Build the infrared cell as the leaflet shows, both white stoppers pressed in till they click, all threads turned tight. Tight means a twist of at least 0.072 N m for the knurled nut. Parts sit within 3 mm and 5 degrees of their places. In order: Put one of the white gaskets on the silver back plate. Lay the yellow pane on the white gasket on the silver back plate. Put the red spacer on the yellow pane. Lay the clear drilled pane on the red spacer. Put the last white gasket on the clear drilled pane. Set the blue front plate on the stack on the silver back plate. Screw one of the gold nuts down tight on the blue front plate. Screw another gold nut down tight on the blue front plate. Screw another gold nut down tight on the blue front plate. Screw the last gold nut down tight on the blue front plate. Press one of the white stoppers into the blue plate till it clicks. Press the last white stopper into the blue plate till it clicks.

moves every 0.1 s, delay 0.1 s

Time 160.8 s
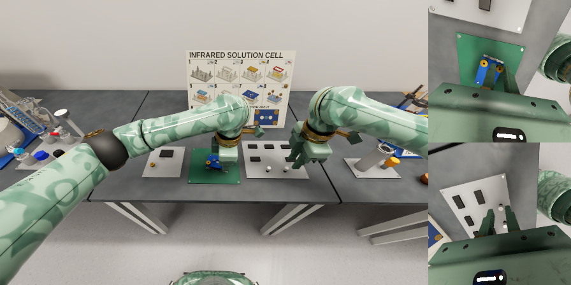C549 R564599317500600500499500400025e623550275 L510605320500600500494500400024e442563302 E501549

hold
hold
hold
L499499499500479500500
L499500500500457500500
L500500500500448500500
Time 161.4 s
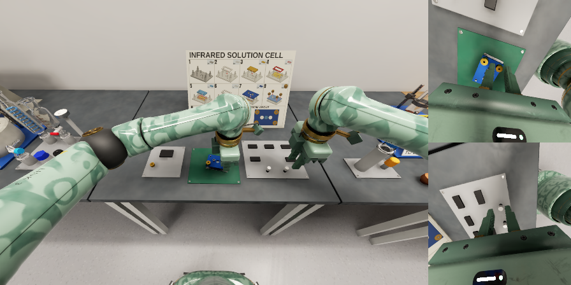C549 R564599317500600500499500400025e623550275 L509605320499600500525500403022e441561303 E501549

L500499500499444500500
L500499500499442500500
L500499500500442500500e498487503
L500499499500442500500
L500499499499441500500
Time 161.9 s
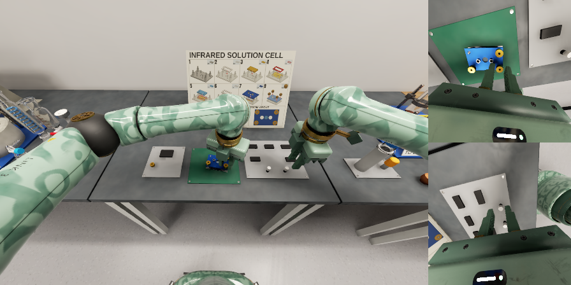C549 R564599317500600500499500400025e623550275 L509605320500600500598500478022e440552305 E501549

L500499499499442500500
L500499499500442501500
L500500500500442501500
L500500500500442500500
L500499499499442499500
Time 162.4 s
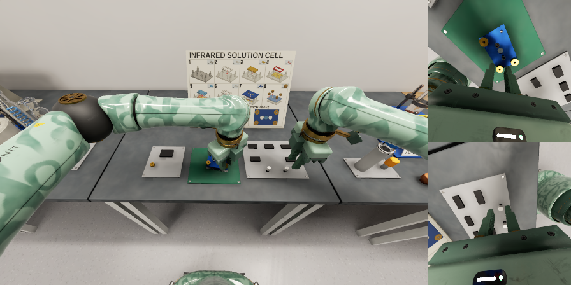C549 R564599317500600500499500400025e623550275 L509605320499600500570500571022e440544307 E501549

L500499499499442500500
L499499500499442500500
L500499500500443500500
L500499499500442500500
L500499499500442500500
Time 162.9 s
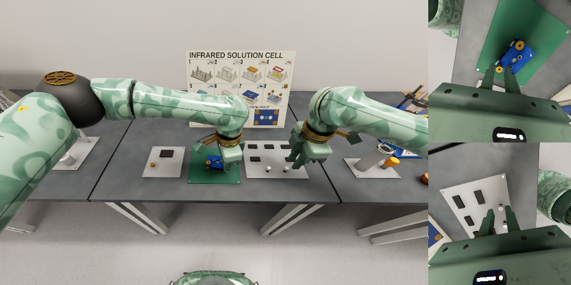C549 R564599317500600500499500400025e623550275 L509605319500600500457500590022e442533307 E501549

L500499499499442500500
L500500499499442500500
L500500500500441500500
L500499500500442500500
L500499500500442500500
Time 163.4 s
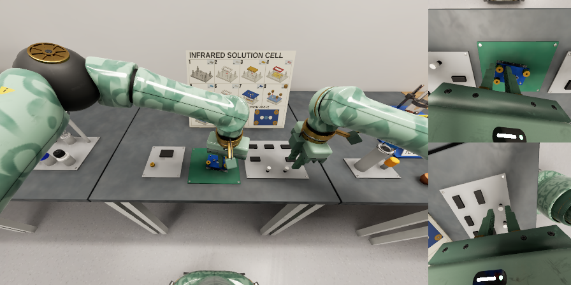C549 R564599317500600500499500400025e623550275 L509605319499600500400499500022e445523306 E501549

L500499500500443499500
L499499500500449499500
L499500499500459500500
L500500499500472500500
L500499499500484500500
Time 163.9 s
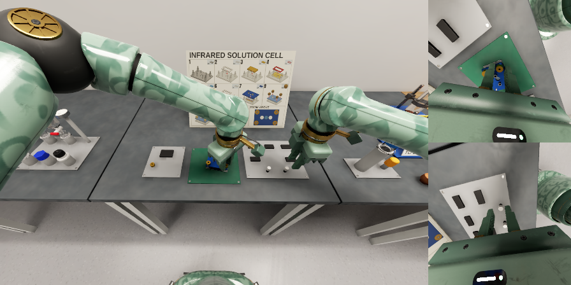C549 R564599317500600500499500400025e623550275 L509605319499600500434500425022e449515304 E501549

L500499500500493500500
L500499500500498500500
hold
hold
L500500499500500500488
hold
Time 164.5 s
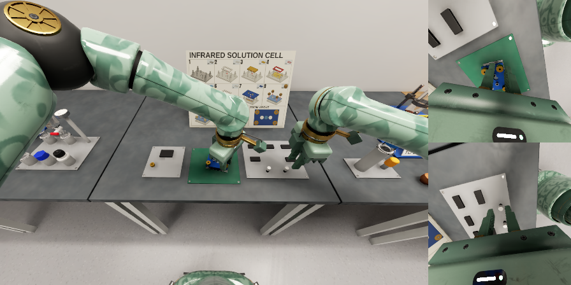C549 R564599317500600500499500400025e623550275 L509605319499600500439500420022e450514303 E501549

hold
hold
L499500499500512500500
L499501499500532500500
L500502499500547500500
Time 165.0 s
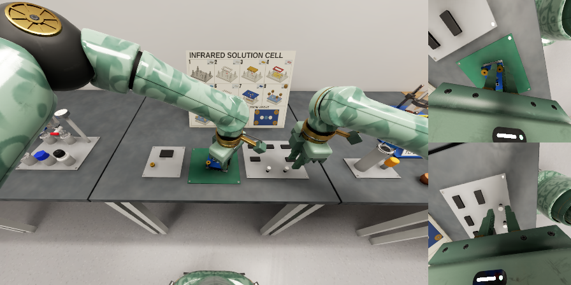C549 R564599317500600500499500400025e623550275 L509605319499600500429500430013e448517304 E501549

L500502499500554500500
L500502499500558500500
L499502499500559500500
L499501499500559500500
L499501499500559500500
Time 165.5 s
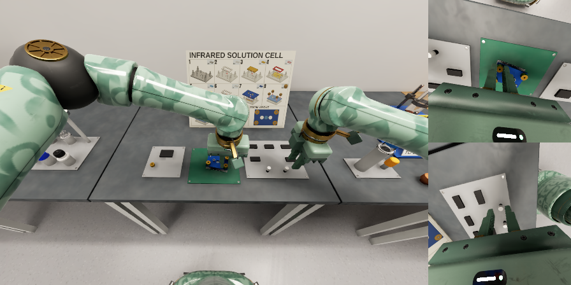C549 R564599317500600500499500400025e623550275 L509605319500600500404500527014e443527307 E501549

L500501500500559500500
L500501500500558500500
L499501500501559500500
L499501500501559500500
L500501500500559500500
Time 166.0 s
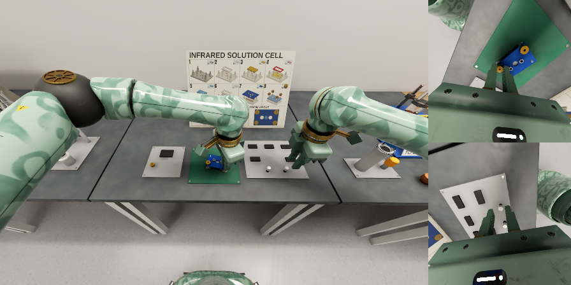C549 R564599317500600500499500400025e623550275 L509605319500600500483500599014e440537307 E501549

L500501500500558500500
L500501501501558500500
L500501501501558499500
L500501501501558499500
L500501500501558500500
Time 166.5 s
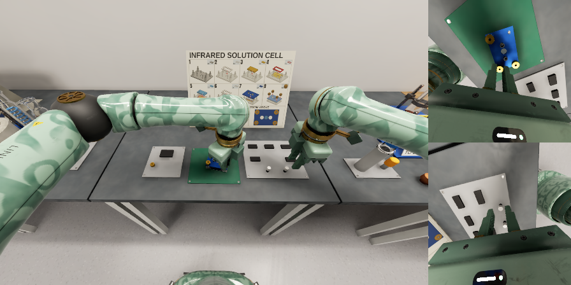C549 R564599317500600500499500400025e623550275 L509605320500600500574501567014e440545307 E501549

L500501500501558500500
L500500500501558499500
L501500500500558499500
L501500500500558500500
L501500500501558500500
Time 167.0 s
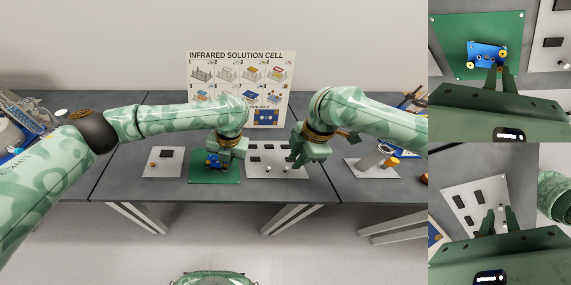C549 R564599317500600500499500400025e623550275 L509605320499600500588500453014e440555305 E501549

L500500499501558499500
L500500499500555499500e502519495
L500500499500547500500
L500500499500536500500
L501499499500522499500
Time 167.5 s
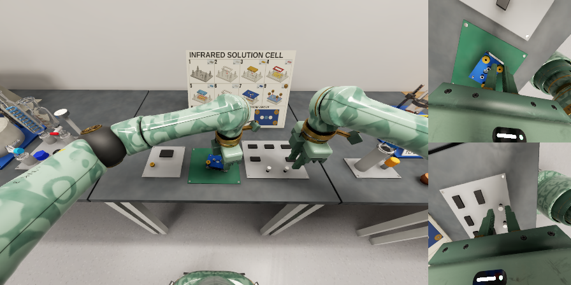C549 R564599317500600500499500400025e623550275 L509605320499600500509500400014e442562303 E501549

L501498499500511499510
L500498499500504500509
hold
L500500500500500500500
hold
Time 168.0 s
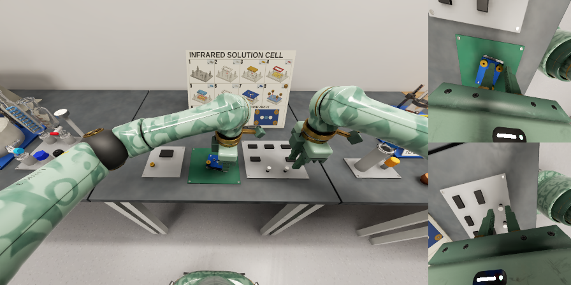C549 R564599317500600500499500400025e623550275 L509605320499600500493500400023e442563302 E501549

hold
L500499499
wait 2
L500500500500481500500
L500500500500461500500
L500499500500453500500
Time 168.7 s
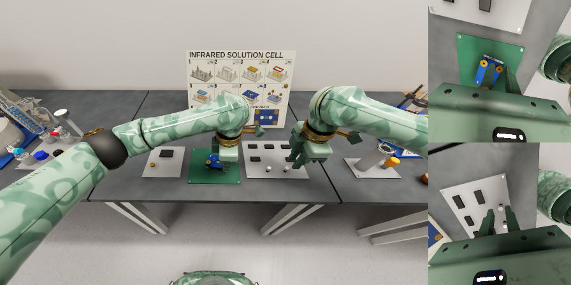C549 R564599317500600500499500400025e623550275 L510605320500600500513500401023e441560303 E501549

L500499499499450500500
L500499499499448500500
L499499499500447501500
L499499499500447501500e499488502
L500499500500447500500
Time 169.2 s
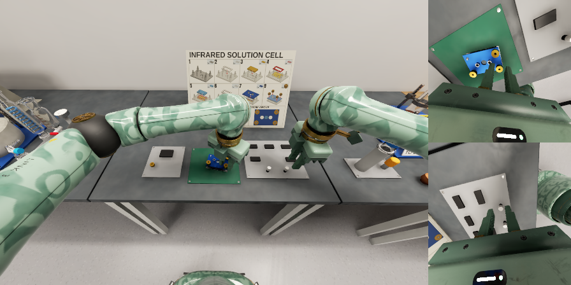C549 R564599317500600500499500400025e623550275 L509605319499600500590501456023e440552305 E501549

L500500500500448500500
L500500500499448500500
L500499499499448500500
L500499499500448500500
L500499499500448500500
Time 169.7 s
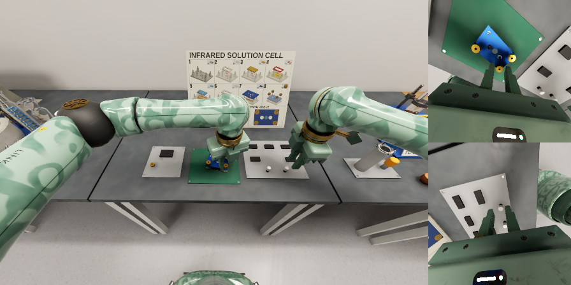C549 R564599317500600500499500400025e623550275 L510605320499600500585501552023e440545307 E501549

L500499500500448500500
L500499500500447500500
L500500499499448500500
L500500499499447500500
L500499500500449500500
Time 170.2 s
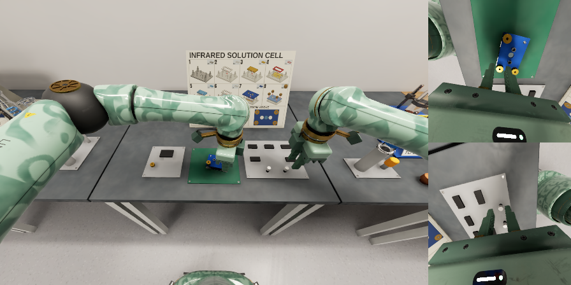C549 R564599317500600500499500400025e623550275 L510605319499600500502500600023e441536307 E501549

L500499499500454500500
L500499499500462500500
L500499500500474500500
L499499500500485500500
L499500499
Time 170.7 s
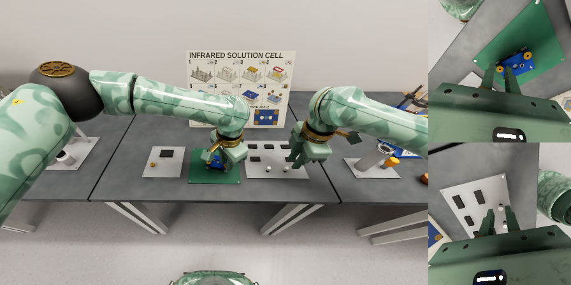C549 R564599317500600500499500400025e623550275 L510605320499600500436499577023e443530307 E501549

L500500499500499500500
hold
hold
L500499500500500500484
hold
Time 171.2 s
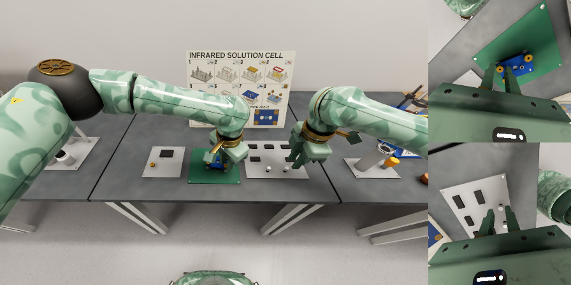C549 R564599317500600500499500400025e623550275 L510605320499600500434499575015e443530307 E501549

hold
L499500499
L499500499500503500500
L500501499500518500500
L500501499500535500500
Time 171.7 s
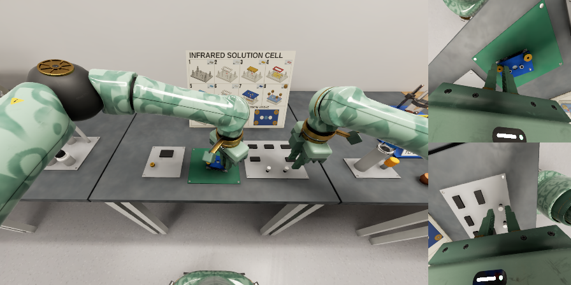C549 R564599317500600500499500400025e623550275 L510605319499600500443499582013e442532307 E501549

L500502499500545500500
L500502499500549500500
L500502500500550500500
L500502500500550500500
L499503500500550500500
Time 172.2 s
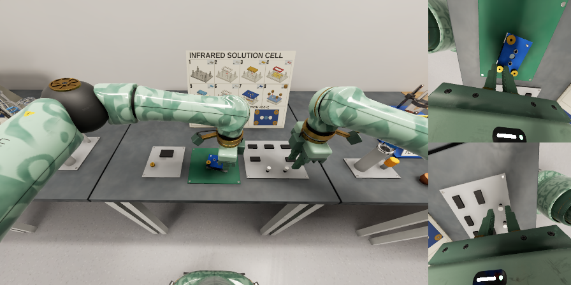C549 R564599317500600500499500400025e623550275 L510605320499600500529500596013e441539307 E501549

L499503500500550500500
L499504500500550500500
L500505500500549499500
L500505500500542499500
L500506500501533500500
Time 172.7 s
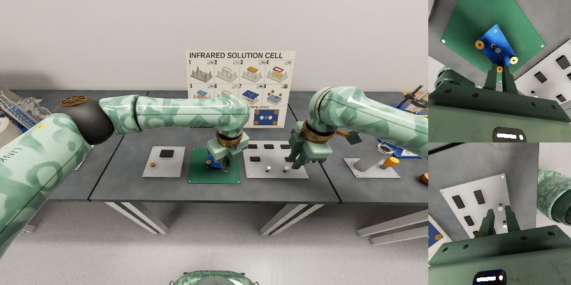C548 R564599317500600500499500400025e623550275 L510605320500600500593500536013e440547307 E501549

L500506500501525500500
L500506500500519500500
L500506500500516500500
L500505500500516500500
L500505500500516500500
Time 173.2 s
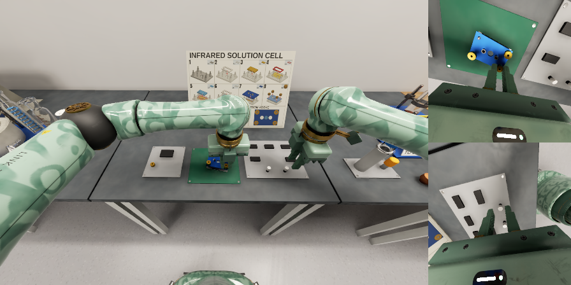C548 R564599317500600500499500400025e623550275 L510605320499600500600501499013e440550306 E501549

L500505500500515500500
L500505500500516500500
L500505500500516500500
L500505500500516500500
L500505500500516500500
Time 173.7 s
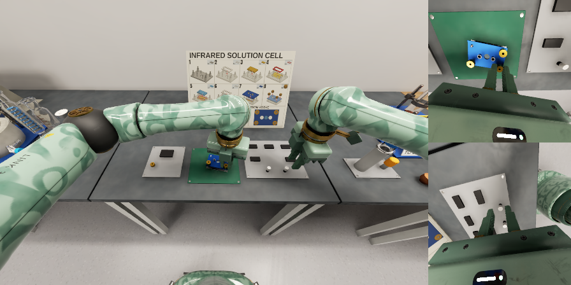C548 R564599317500600500499500400025e623550275 L510605320499600500595501470013e440552306 E501549

L500505500500516500500
L500505500500515500500
L500505500500512500500
L500500500500499500500
hold
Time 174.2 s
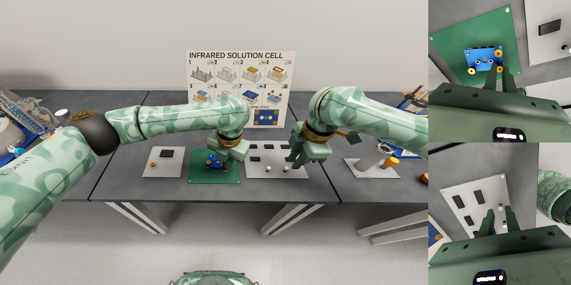C549 R564599317500600500499500400025e623550275 L510605320499600500588501453013e440553305 E501549

hold
hold
hold
L500500500500500500510
L500500500500500500509
hold
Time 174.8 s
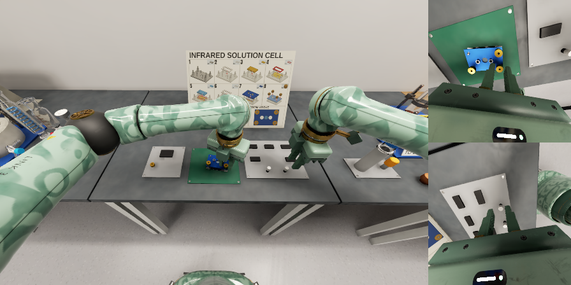C549 R564599317500600500499500400025e623550275 L510605320499600500589501455022e440553305 E501549

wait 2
L500497499
L499493499500500499500
L489490500500490499500
L474490501500477500503
L460493503500465500500
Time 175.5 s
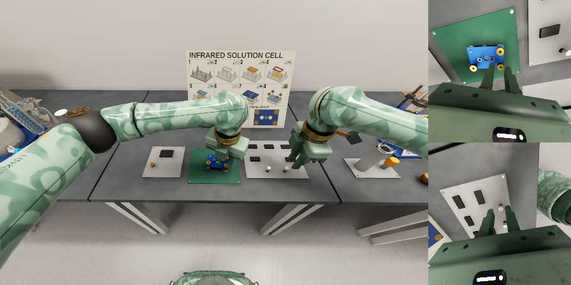C549 R564599317500600500499500400025e623550275 L506602320500600501594500465022e434549306 E501549

L451497503499456500500
L446499503499451500500
L445499504499450500500
L445500504499450500500
L445501503499450501500
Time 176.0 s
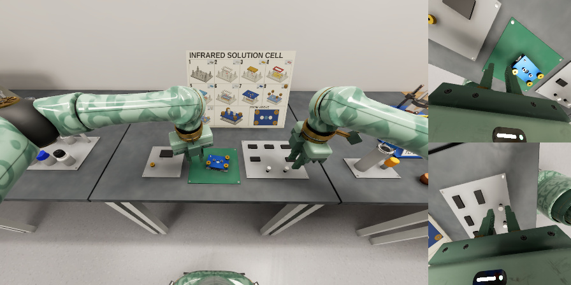C549 R564599317500600500499500400025e623550275 L479601321501600501587499549025e408542299 E501549

L444502503499450501500
L445503503499450500500
L453504503499457500500
L463506502499467501500
L476507502500478501500
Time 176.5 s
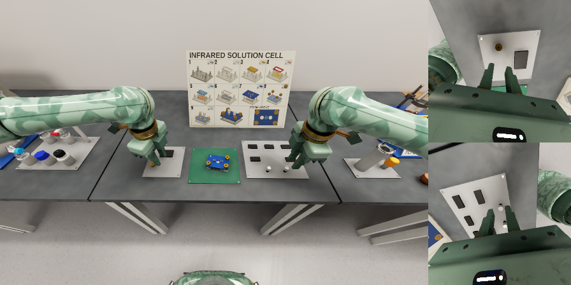C549 R564599317500600500499500400025e624550275 L451603322501600500517500599025e389538286 E501549

L487507501500489501500
L494506500500495500500
hold
L500501499
hold
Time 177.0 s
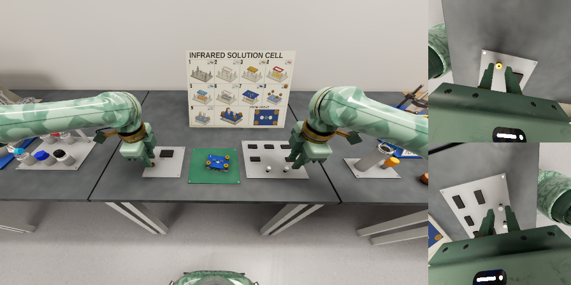C549 R564599317500600500499500400025e623550275 L445606323500600500500500600025e386539284 E501549

hold
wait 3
L501503500
L501506499
L500508499
L500508499
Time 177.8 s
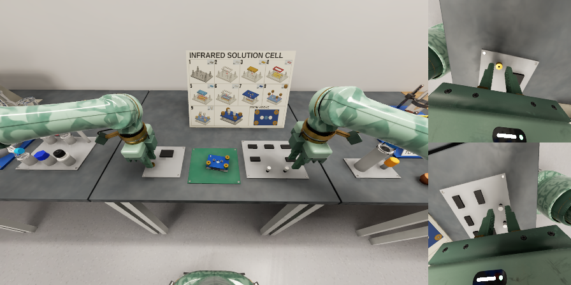C549 R564599317500600500499500400025e623550275 L446608323500600500501500600025e387541285 E501549

L500506499
hold
hold
L500500500500500500485
hold
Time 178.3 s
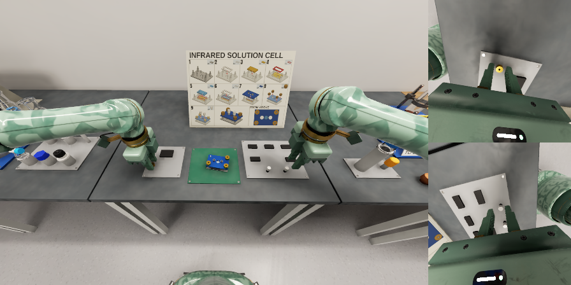C549 R564599317500600500499500400025e623550275 L446610323500600500501500600025e387542285 E501549

hold
L500499499
hold
L500499500500500500496
L500500500500500500504
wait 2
L500495499
L501489499500498500500
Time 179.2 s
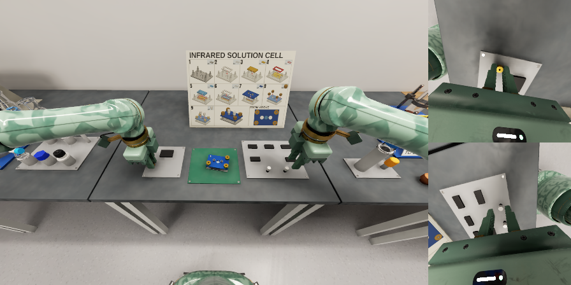C549 R564599317500600500499500400025e623550275 L446610323500600500501500600014e387541285 E501549

L508482501500489500500
L517479502500478500500
L526483503499465500500
L533489504499455500500
L537493505500451500500
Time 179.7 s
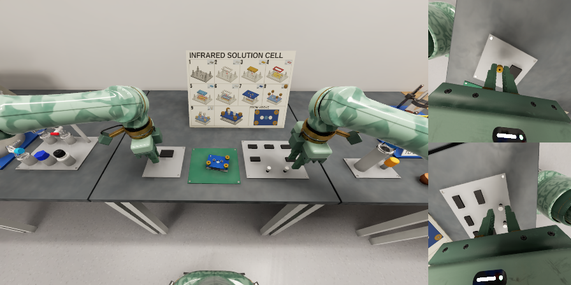C549 R564599317500600500499500400025e623550275 L455601324500600500460500591014e395534292 E501549

L537495505500451499500
L537496505500450499500
L536497505500450499500
L536499504500450499500
L537499504500450499500
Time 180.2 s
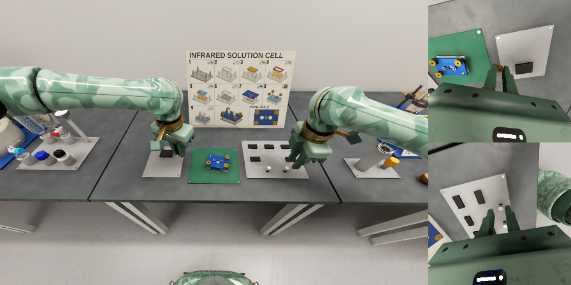C549 R564599317500600500499500400025e623550275 L475599327500600500402500520014e414526301 E501549

L537500505500450499500
L535501505500452499500
L529501504500460499500
L522502502500470499500
L514504501500479500500
